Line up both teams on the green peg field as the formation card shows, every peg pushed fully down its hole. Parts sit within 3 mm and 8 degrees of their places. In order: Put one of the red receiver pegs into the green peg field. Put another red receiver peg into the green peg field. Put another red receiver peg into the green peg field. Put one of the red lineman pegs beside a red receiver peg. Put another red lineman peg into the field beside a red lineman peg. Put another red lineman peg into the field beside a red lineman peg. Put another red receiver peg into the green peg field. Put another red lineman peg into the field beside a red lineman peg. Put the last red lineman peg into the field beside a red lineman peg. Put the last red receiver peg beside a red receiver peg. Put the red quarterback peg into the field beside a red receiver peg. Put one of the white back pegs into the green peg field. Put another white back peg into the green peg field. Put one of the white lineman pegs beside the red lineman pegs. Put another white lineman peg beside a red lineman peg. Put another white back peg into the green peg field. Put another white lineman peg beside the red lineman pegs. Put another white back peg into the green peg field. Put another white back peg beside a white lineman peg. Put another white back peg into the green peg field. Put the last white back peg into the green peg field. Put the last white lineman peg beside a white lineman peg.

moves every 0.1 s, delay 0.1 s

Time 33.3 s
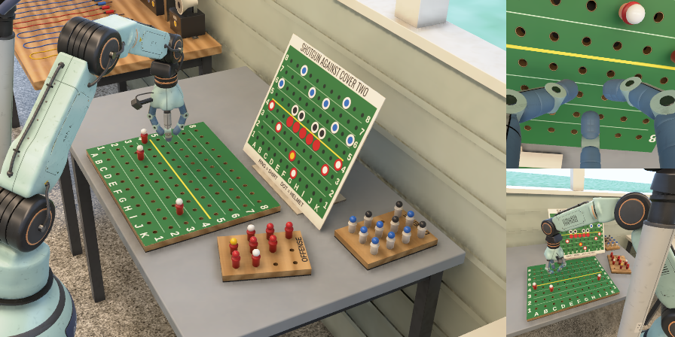C533 R446745667498600502491498600027t500478646i519511646m481511646e416648591

R536500461500502500500m499500500
R536500460499502500500
R535500460499502499500
R535500461
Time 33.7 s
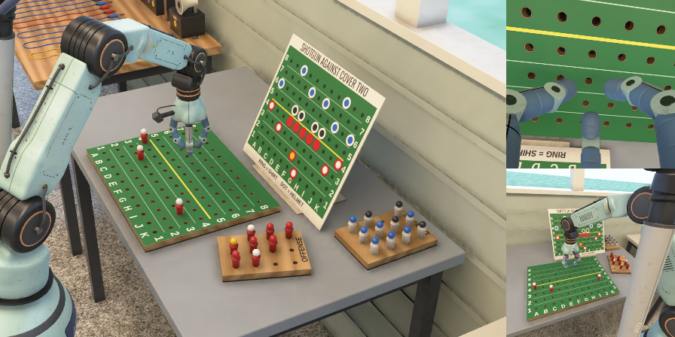C533 R462745649499600502494498600029t500478647i519511647m480511646e420645582

R535500461499502500500
R535500461499502500500
R535500461499502499500
R535500461499502499500
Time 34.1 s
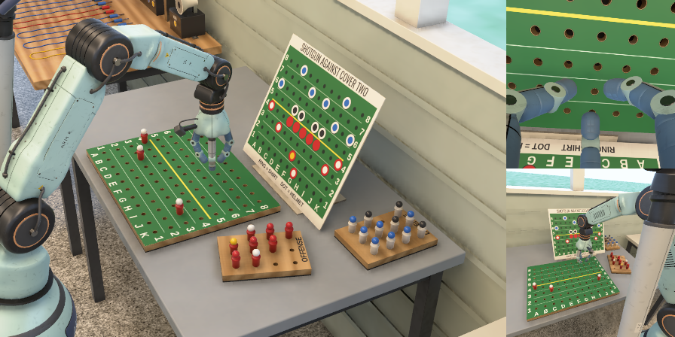C533 R477745632499600501496499600029t500477647i519511647m480511646e424644575

R536500460
R536500460500502500500
R535500461
R535500461499502499500
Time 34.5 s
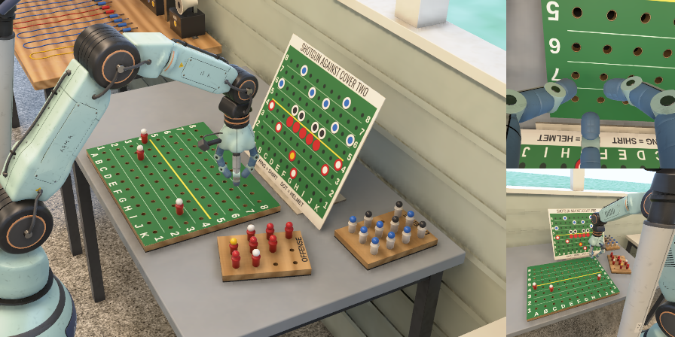C533 R494745613499600502499498600029t500477647i519511647m480511646e429646569

R535501461499502499500
R536501461499502499500
R535504461
R534506462499502499500
